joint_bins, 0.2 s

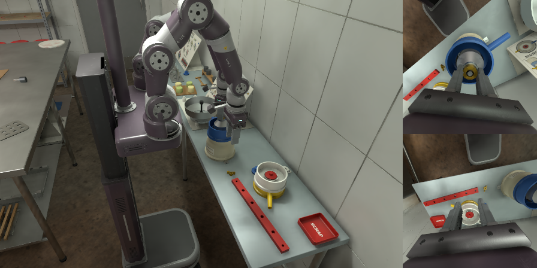R joints 6 1 29 125 0 25 -7, 317 -218 1098, 0 0 -100, 0 100 0, 38. L joints -23 25 28 105 1 23 -23, 383 50 1026, -1 -1 -100, 71 71 -1, 32. Torso joints 851. Base. Camera -42 -945 1688, 25 77 -58, 95 -30 1

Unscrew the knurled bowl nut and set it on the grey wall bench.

128 128 128 128 128 128 128 103 128 128 129 128 129 128 211 54 128 128 128 128
